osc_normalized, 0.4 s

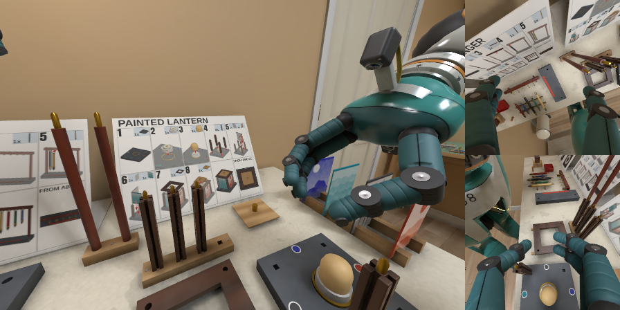R 343 -67 214, -34 71 -62, 90 44 1, 34, tips 0 -26 145, 12 25 146, -12 24 146. L 415 419 376, -1 0 -100, 1 -100 0, 126, tips 0 75 145, 12 -74 147, -12 -74 147. Base. Camera 201 7 292, 95 7 -29, 8 -100 0

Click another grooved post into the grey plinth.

[0.311, 0.462, 0.029, -0.002, 0.017, 0.038, 0.46, 0.000, 0.000, 0.000, 0.000, 0.000, 0.000, 0.000, 0.000, 0.000, 0.000, 0.000, 0.000, 0.000, 0.000, 0.000, -1.00, 0.000, 0.000, 0.000, 0.000, 0.000, 0.000, 0.000, 0.000, 0.000, 0.000, 0.000, 0.000]
